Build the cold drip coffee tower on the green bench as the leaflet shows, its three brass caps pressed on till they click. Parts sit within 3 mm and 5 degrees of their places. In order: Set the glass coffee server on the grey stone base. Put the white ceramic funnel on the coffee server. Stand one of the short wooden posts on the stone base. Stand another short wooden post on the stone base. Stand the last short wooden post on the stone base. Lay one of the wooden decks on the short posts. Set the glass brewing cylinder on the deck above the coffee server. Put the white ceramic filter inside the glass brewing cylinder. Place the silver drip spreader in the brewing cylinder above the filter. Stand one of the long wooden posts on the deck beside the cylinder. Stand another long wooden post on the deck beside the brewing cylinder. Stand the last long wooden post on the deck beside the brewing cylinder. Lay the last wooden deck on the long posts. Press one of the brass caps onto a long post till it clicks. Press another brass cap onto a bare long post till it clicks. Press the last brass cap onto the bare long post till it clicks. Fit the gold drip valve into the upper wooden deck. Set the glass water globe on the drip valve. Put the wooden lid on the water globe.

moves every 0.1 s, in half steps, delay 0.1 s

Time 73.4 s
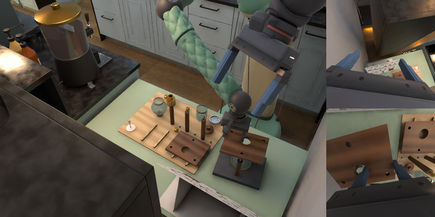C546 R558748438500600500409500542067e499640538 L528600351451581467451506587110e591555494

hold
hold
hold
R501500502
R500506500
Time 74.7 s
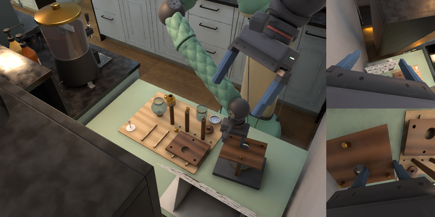C546 R558757438500600500409500542067e501646537 L528600351451581467451506587110e591555494

hold
R500498503500500500514
hold
hold
hold
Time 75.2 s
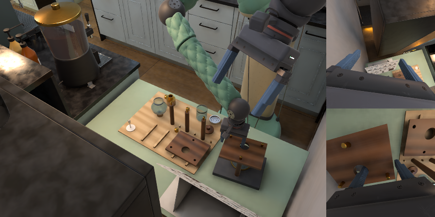C546 R558757438500600500409500542081e501646537 L528600351451581467451506587110e591555494

R500492503
R501470504500502500500e505494497
R499448508500508500500e496478501
R489434530500518500500
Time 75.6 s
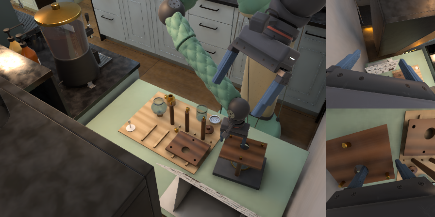C546 R558755438500600500409500542081e501644537 L528601350451581467451506587110e591555494

R480436558500530500500
R469456581500536500500
R463478596500536500497
R462500601500536500500
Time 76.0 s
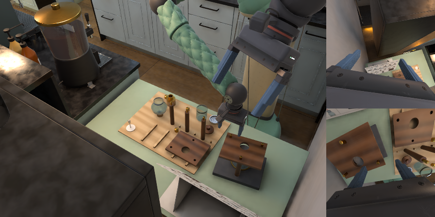C546 R553743451500600500421500561081e487633548 L528600351451581467451506587110e591555494

R461508600500538500500
R462514598502538499500e449508559
R464516597502536499500e451506559
R465518599500536500500
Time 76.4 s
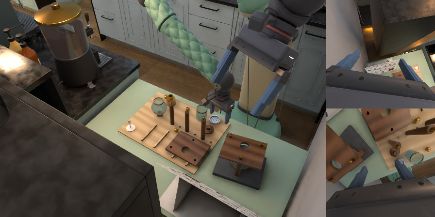C546 R545745471500600500440500580078e474631562 L527600351451581467451506587110e591555494

R465518596500536500500
R466522593502534499497
R468526592502534499497
R471532583501532502497
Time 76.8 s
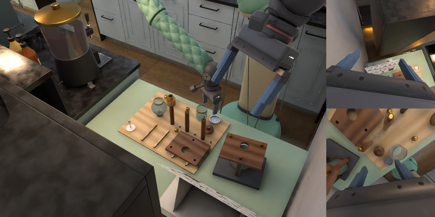C546 R537750491501600500463501593077e464634577 L527600351451581467451506587110e591555494

R476538569501530502500
R485542548500524500500e490532527
R493540527500518500500e498530511
R499524513500512500500
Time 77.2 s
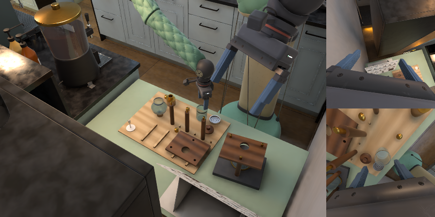C546 R532759504500600499483501598075e460639585 L527600351451581467451506587110e591555493

R502508506
hold
hold
hold
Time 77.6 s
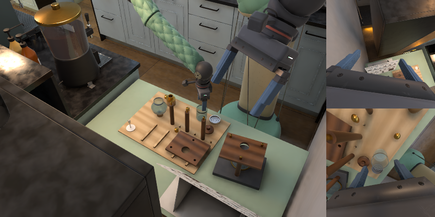C546 R532761505500600500486500599075e460640585 L527600351451581467451506587110e591555493

hold
R504498499
R505498497
hold
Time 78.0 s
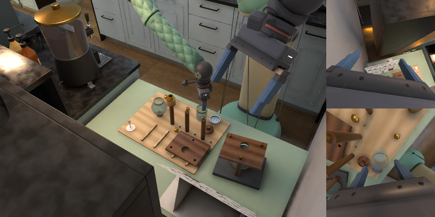C546 R532761505500600500486501599075e460640585 L527600351451581467451506587110e591555493

R504498499
hold
hold
R502514503
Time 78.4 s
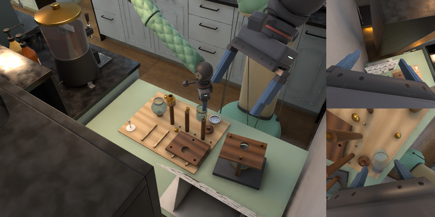C546 R532761504500600500486500599075e460640585 L527600351451581467451506587110e591555493

R501532502
R503542500
R503540500
R503534500
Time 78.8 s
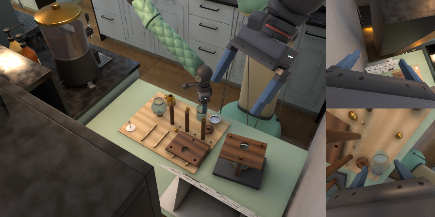C546 R532768505500600500486500599075e462645584 L527600351451581467451506587110e591555493

R503524500
R504512502
R504502502
hold
